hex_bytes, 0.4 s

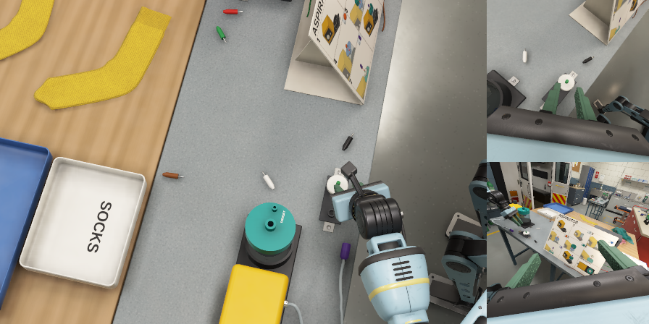R 572 1264 1024, -92 29 -26, -36 -39 85, 110. L 208 1525 539, -16 80 58, 96 -1 27, 28. Base. Camera 1638, -1 93 37, 100 1 0

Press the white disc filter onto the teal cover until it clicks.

8008008008008008000007DB80195A8137E57ECBDB800800800
